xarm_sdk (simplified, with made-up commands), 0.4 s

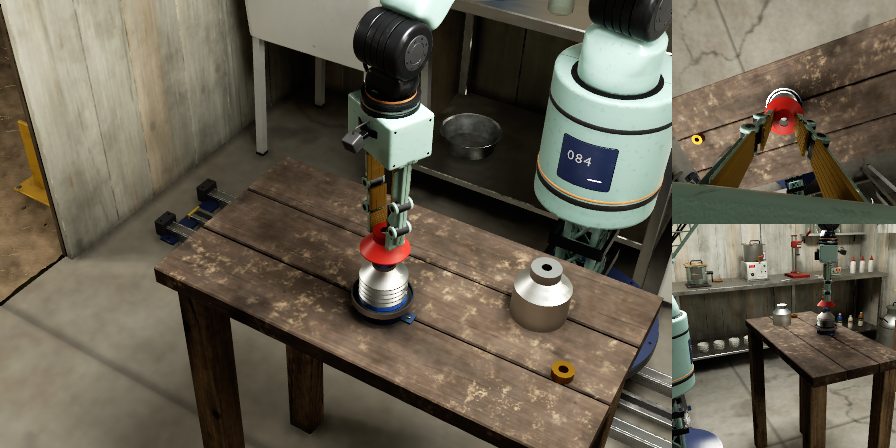R 790 -144 190, 0 0 -100, -44 -90 0, 42. Camera 1777 396 1124, -65 -42 -64, -54 84 0
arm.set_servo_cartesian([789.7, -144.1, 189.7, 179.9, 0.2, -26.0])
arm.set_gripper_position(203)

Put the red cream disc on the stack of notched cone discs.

arm.set_servo_cartesian([789.6, -144.1, 168.3, 180.0, 0.1, -26.0])
arm.set_gripper_position(159)
